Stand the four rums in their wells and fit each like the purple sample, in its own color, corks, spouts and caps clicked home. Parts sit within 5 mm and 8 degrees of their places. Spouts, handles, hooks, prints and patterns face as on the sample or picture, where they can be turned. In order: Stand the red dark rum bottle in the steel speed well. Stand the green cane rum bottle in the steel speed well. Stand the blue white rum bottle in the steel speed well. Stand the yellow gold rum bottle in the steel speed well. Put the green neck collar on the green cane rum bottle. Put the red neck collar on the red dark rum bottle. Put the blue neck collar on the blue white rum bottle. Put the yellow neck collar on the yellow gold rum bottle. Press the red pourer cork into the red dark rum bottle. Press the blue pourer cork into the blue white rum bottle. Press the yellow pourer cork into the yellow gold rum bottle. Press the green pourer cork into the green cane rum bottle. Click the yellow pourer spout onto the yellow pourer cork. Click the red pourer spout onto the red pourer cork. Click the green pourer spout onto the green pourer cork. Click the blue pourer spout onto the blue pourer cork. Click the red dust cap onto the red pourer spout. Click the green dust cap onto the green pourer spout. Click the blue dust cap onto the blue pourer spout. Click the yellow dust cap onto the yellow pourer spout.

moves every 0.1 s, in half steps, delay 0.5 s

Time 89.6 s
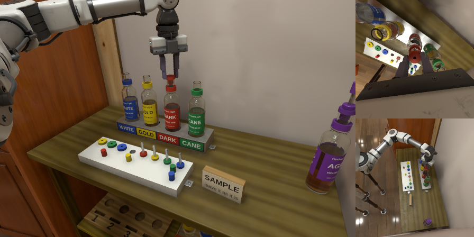C529 R494554420500600500595500532030e410505386

R500520500
R500506500
R500496500
R500492500
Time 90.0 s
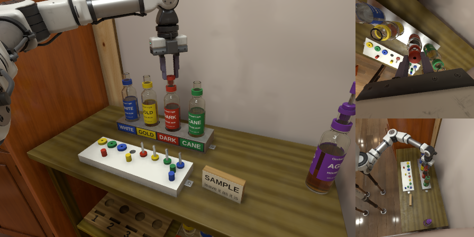C529 R494554420501600501595499532030e410505386

hold
R500492500
hold
hold
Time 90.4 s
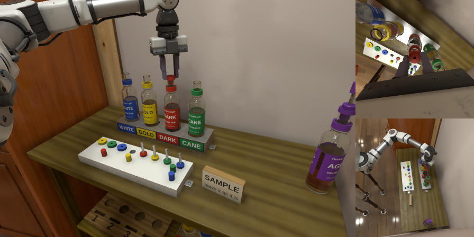C529 R494554420501600501595499532030e410505386

hold
R500500498
R500504498500500500517
R500504500
